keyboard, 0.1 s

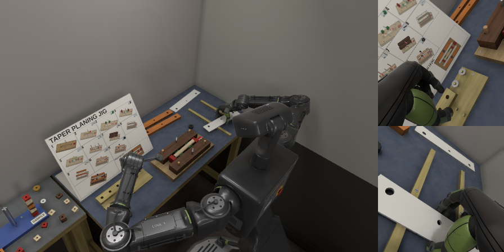R 283 1182 1328, 0 100 0, -64 0 77, 51, tips 15 11 124, 24 77 125, 6 77 125, -10 40 66, -21 39 59. L -162 1066 819, 0 100 0, 33 0 -95, 17, tips 15 -25 124, 15 -68 125, 6 -44 75, -10 -40 66, -22 -39 60. Base. Camera 1204, 5 68 73, 100 -7 0

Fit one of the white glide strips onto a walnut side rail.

R> x15 thumb 1 7 0 index 0 -4 0 middle 0 -2 0 ring 0 0 -1
